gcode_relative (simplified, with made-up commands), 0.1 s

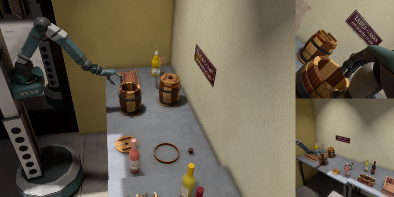R 639 -209 247, 41 -16 -90, 84 -32 44, 40, tips 15 19 124, 24 74 125, 6 74 125. Base. Camera 306 -1668 1169, 29 76 -58, 93 -36 1

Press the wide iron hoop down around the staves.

G91 G1 X0.0 Y0.0 Z0.0 A0.0 B0.0 C0.0 S40.4
